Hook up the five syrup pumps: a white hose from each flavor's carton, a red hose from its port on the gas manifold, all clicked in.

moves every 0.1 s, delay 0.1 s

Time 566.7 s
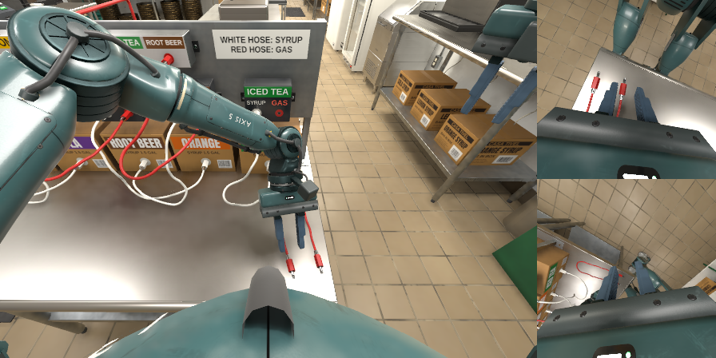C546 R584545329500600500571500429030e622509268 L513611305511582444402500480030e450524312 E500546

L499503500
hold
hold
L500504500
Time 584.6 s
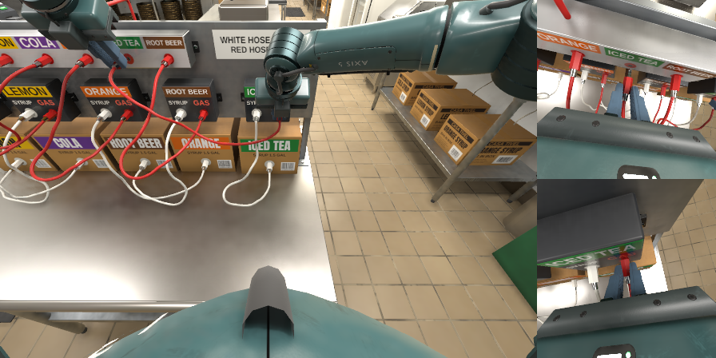C546 R508574381499582557600501500013e570514309 L423542374501584555600500499014e387509280 E500546

L500500507
L500500507
L500500505
hold
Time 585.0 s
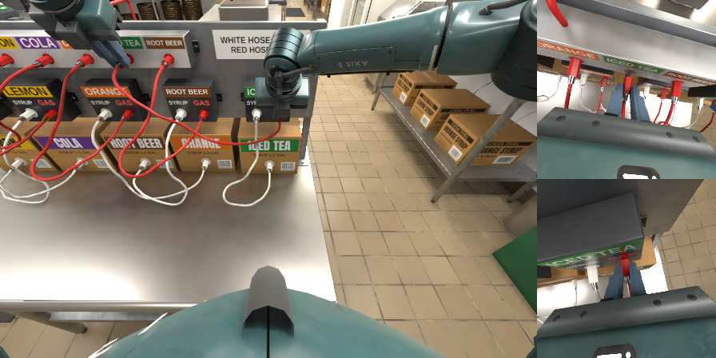C546 R508574381499582557600501500013e570514309 L423542377501584554600500499014e388509281 E500546

L500500504
hold
hold
L500500505
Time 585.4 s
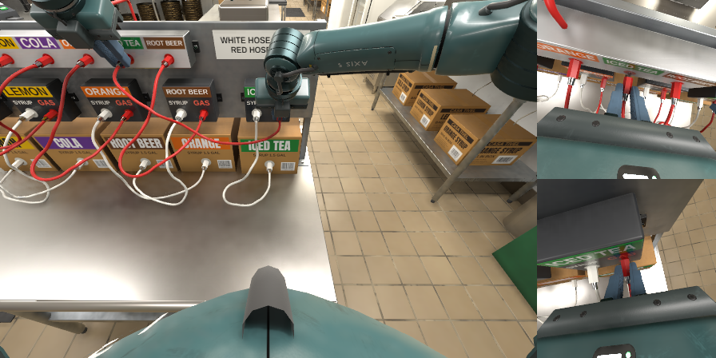C546 R508574381499582557600501500013e570514309 L423542377501584554600500499014e388509282 E500546

L500500508502500500500
L500499511
L500499513503500500500
L500499515
